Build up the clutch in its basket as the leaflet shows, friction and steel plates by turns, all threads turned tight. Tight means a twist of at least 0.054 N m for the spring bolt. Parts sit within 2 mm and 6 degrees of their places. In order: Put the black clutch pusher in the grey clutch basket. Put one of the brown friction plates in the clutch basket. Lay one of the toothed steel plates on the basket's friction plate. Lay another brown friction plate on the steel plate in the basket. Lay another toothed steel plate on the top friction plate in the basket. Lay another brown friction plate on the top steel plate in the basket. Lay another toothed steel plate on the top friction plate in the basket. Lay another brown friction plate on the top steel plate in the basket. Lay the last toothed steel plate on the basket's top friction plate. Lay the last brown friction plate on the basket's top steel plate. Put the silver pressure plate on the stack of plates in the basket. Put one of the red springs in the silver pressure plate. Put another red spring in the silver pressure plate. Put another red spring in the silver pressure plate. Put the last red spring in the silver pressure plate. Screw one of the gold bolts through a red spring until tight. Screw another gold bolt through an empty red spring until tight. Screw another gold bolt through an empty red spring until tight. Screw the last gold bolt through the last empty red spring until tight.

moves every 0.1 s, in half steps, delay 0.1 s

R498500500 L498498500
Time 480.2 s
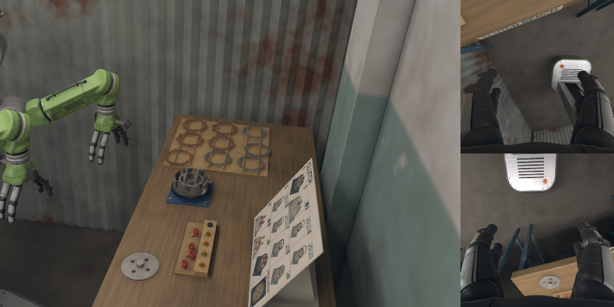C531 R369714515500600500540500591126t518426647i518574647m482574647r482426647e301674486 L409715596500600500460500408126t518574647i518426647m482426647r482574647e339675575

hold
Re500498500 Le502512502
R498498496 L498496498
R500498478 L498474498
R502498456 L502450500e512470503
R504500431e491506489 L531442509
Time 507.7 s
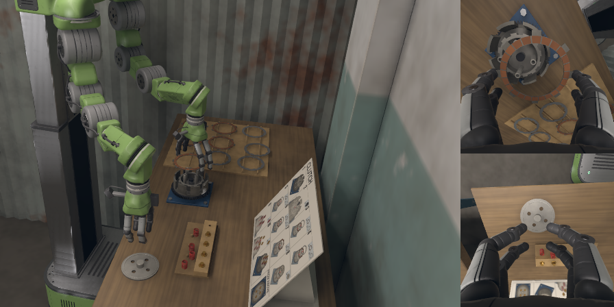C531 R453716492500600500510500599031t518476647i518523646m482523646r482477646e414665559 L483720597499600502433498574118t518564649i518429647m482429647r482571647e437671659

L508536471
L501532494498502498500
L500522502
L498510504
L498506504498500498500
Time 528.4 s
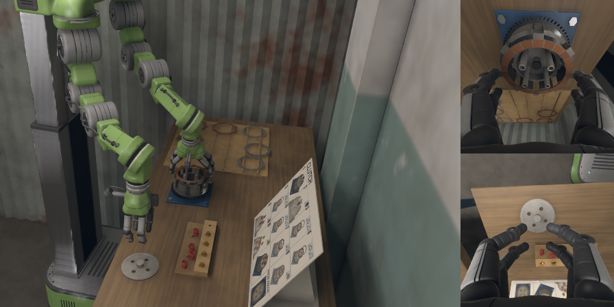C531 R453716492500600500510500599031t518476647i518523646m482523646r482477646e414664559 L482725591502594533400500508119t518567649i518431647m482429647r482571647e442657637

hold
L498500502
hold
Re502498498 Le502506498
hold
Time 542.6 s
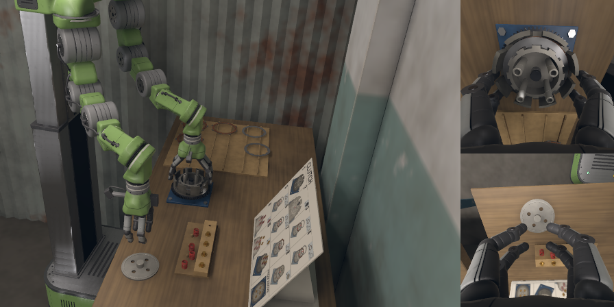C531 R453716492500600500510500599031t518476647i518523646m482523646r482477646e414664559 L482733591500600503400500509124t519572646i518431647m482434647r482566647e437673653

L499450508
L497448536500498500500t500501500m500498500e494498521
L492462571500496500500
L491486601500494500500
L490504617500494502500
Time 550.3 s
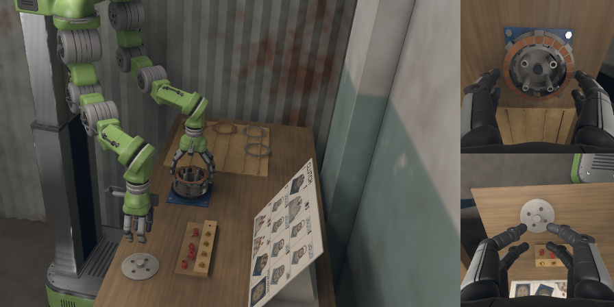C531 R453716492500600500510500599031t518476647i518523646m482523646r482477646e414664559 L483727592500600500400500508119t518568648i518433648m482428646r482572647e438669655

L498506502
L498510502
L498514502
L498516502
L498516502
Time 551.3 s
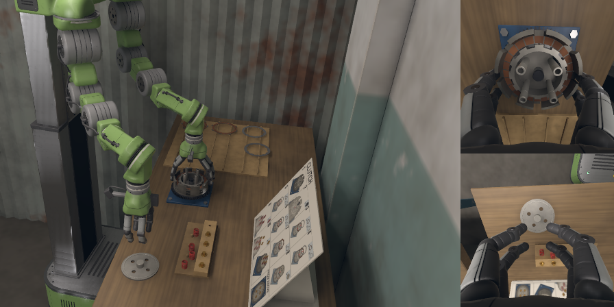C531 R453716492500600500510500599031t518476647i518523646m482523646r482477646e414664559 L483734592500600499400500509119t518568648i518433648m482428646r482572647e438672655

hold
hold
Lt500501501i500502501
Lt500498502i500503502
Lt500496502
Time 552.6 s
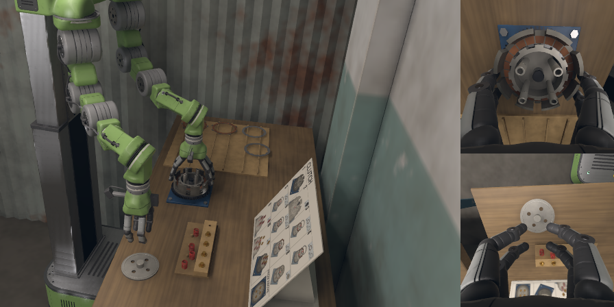C531 R453716492500600500510500599031t518476647i518523646m482523646r482477646e414664559 L483734592500600499400500509126t518574647i518428648m482428646r482572647e437673655

hold
L498494504t500496500i500504500m500503500r500497500
L498474504t500493500i500506500m500505500r500495500
L501452506r500495500
L510442521t500495500i500505500
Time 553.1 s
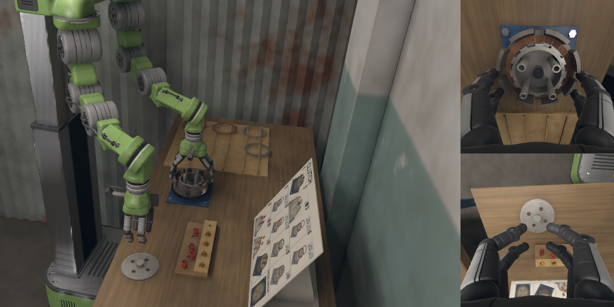C531 R453716492500600500510500599031t518476647i518523646m482523646r482477646e414664559 L483731592500600499400501509124t518570646i518430647m482432647r482568647e437672655

L520446544t500498501i500504501m500505501r500496501
L536470573502504502500t500494502i500511503m500511502r500489502
L548496594t500501500i500501500m500501500r500499500
L553508604500504500500t500496501i500506501m500505501r500495501
L553510606500504500500t500502499i500496498m500494499r500506499
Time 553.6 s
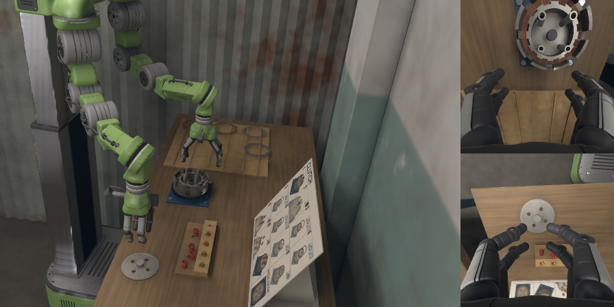C531 R453716492500600500510500599031t518476647i518523646m482523646r482477646e414664559 L492723608500600499401500511112t518565647i518437648m482439648r482561648e438670663

L553510606502504500500m500495499r500505499
L553510604502504500500
L553510604502504500500
L553510604
L553510606502504500500
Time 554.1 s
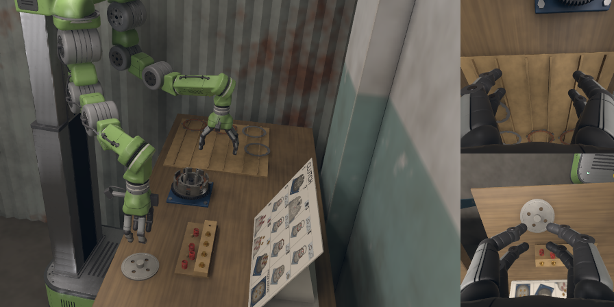C531 R453716492500600500510500599031t518476647i518523646m482523646r482477646e414664558 L506726636499600499401500515116t518566647i518434647m482434647r482566647e441673675

L553510606
L553508604500504498500
L551508604500504498500
L551508604502504498500
L553510604
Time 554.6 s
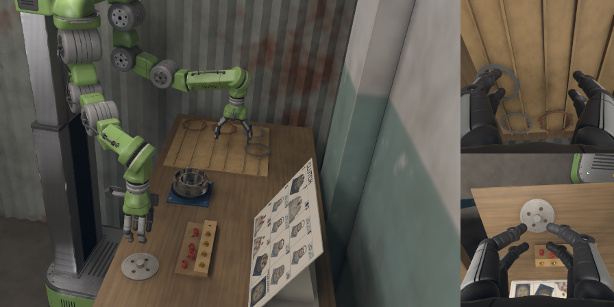C531 R453716492500600500510500599031t518476647i518523646m482523646r482477646e414664558 L521729664499600499402499518116t518566647i518434646m482434647r482566647e446675684

L553510604502504500500
L553510604
L553508604502504498500
L553508604502504498500
L548508596500504498500
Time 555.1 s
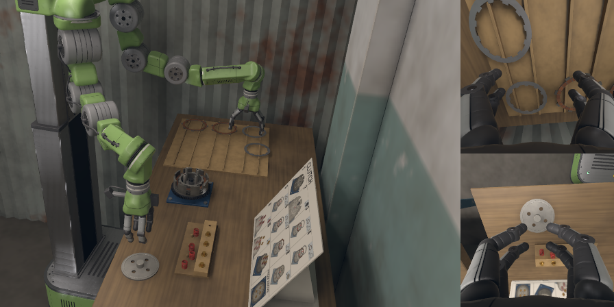C531 R453716492500600500510500599031t518476647i518523646m482523646r482477646e414664558 L535732692499600499402499522116t518566647i518434646m482434647r482566647e457673693

L544508587
L534508567502502498500
L524510546
L512512525
L503512510
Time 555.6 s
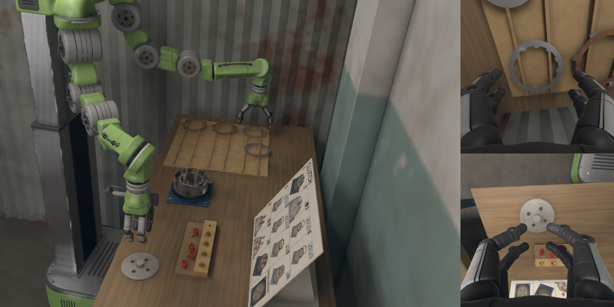C531 R453716493500600500510500599031t518476647i518523646m482523646r482477646e414664558 L545735710499600500403499524116t518566647i518434646m482434647r482566647e468669702

L498508500
L498504498
hold
hold
hold
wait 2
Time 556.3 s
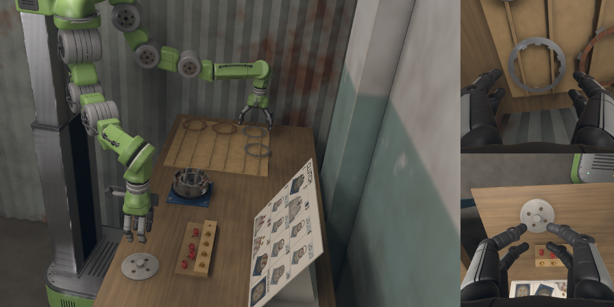C531 R453716493500600500510500599031t518476647i518523646m482523646r482477646e414664558 L545737710499600500403499524116t518566647i518434646m482434647r482566647e469669702

hold
L496500500
hold
L498498500
hold
L498500500
L498514502
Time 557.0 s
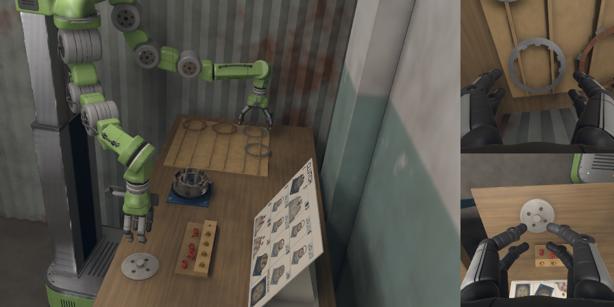C531 R453716493500600500510500599031t518476647i518523646m482523646r482477646e414664558 L545737710499600500403499524116t518566647i518434646m482434647r482566647e469669702

L498526502
L498528502
L498520502500500498500
L498512500
L496508500
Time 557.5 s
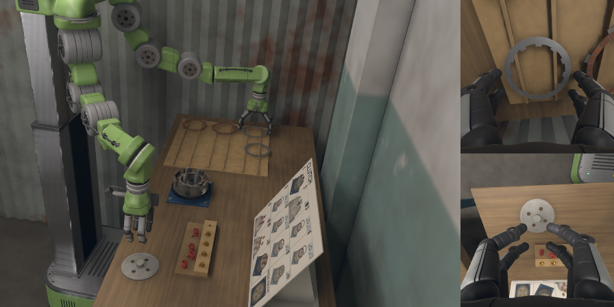C531 R453716493500600500510500599031t518476647i518523646m482523646r482477646e414664558 L545743710500600500403500524116t518566647i518434646m482434647r482566647e469671702

hold
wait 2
Lt500497501i500503501
Lt500493502i500507502
Li500507502
Lt500494501i500507502
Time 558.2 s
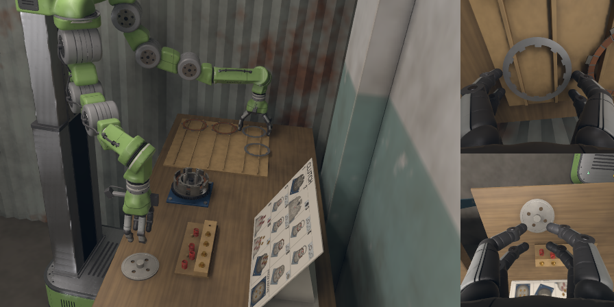C531 R453716493500600500510500599031t518476647i518523646m482523646r482477646e414664558 L545743710500600500403500524112t518564647i518436647m482434647r482566647e469671702

Lt500495501i500508501
hold
hold
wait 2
L494478495500502500500
L488458483
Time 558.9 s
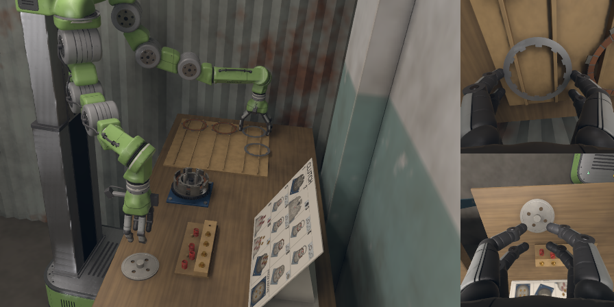C531 R453716493500600500510500599031t518476647i518523646m482523646r482477646e414664558 L545743710500600500403500524105t518561648i518439648m482434647r482566647e469671702

L474456454500506500500
L459468425500512500500
L450478406500516500500
L447482398500516502500
L447484398498514502500
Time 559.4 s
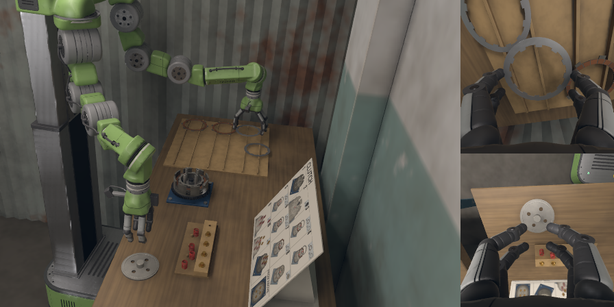C531 R453716493500600500510500599031t518476647i518523646m482523646r482477646e414664558 L536734693501600500406501533105t518561648i518440648m482434647r482566647e460673696

L447484400498514502500
L447484398498516502500
L447484398498516502500e471504464
L447484398498516502500e473504466
L447484398500516500500
